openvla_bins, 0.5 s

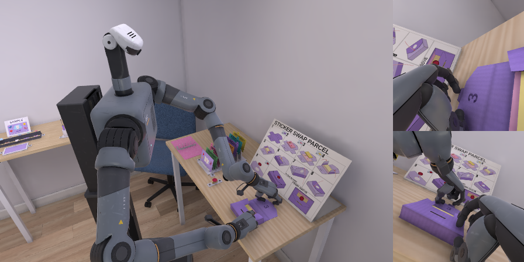R 206 383 977, 29 51 81, 79 -60 9, 7, tips 16 30 107, 26 64 108, 6 44 71, -13 41 63. L 334 325 1096, 26 75 61, -92 1 39, 16, tips 16 -24 107, 26 -70 109, 6 -44 75, -13 -40 67. Base. Camera 852, -5 -86 -50

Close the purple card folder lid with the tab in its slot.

128 128 127 128 128 128 0 128 128 128 128 128 128 128 128 128 128 128 128 123 130 126 132 123 135 47 129 129 128 128 128 128 128 128 128 128 128 128 128 128 128
